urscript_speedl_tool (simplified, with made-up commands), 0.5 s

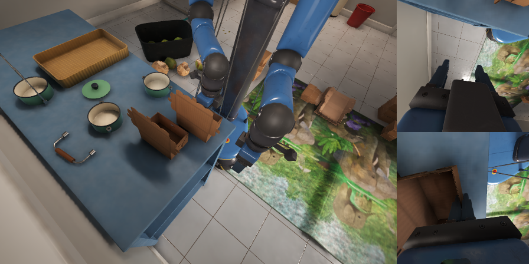R 85 557 436, 0 100 0, 60 0 80, 5. L 195 520 226, 0 100 0, 59 0 81, 64. Base. Camera 593, 9 85 53, 99 -10 0

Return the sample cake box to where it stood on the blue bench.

right: speedl(in_tool([-0.002, -0.002, 0.009, 0.00, 0.02, 0.00]), a=5)
right: rq_move(173)
left: speedl(in_tool([0.000, 0.000, 0.000, 0.00, 0.00, 0.00]), a=5)
left: rq_move(82)
set_base([0.000, 0.000, 0.000])
